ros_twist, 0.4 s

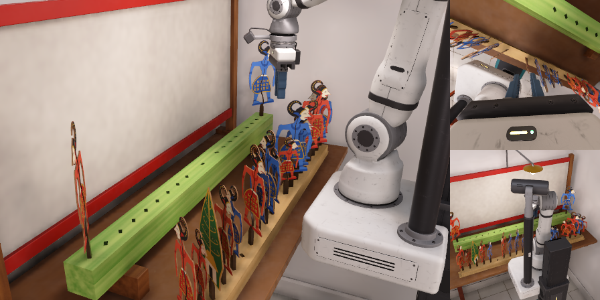R 325 -57 1146, 0 1 -100, 53 -85 -1, 22. Base. Camera -90 1073 1468, 42 -82 -38, -89 -46 0

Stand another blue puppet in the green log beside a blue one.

twist: {linear: {x: -0.048, y: -0.153, z: -0.031}, angular: {x: 0.01, y: -0.01, z: 0.40}}
gripper: {position: 0.022}
cmd_vel: {linear: {x: 0.000, y: 0.000}, angular: {z: 0.000}}
